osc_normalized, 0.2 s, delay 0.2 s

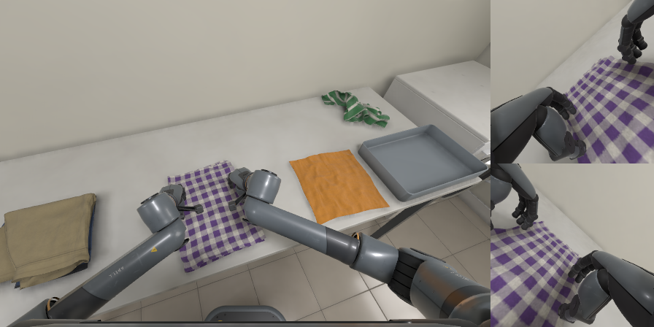R 506 23 863, 5 4 -100, 88 47 6, 51, tips 17 13 123, 27 81 125, 6 81 125, -16 81 121. L 452 212 859, 1 2 -100, -97 -24 -1, 51, tips 17 -13 123, 27 -80 125, 6 -81 125, -16 -81 121. Base. Head 0 52. Camera 126 0 1504, 62 0 -78, 0 -100 0

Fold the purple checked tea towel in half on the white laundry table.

[0.033, 0.025, -0.032, -0.010, 0.019, -0.013, -0.07, 0.000, 0.000, 0.000, 0.000, 0.000, 0.000, 0.000, 0.000, 0.000, 0.000, 0.000, 0.000, 0.010, -0.007, -0.025, 0.000, 0.002, 0.013, -0.07, 0.000, 0.000, 0.000, 0.000, 0.000, 0.000, 0.000, 0.000, 0.000, 0.000, 0.000, 0.000, 0.000, 0.000, 0.000, 0.000, 0.000]
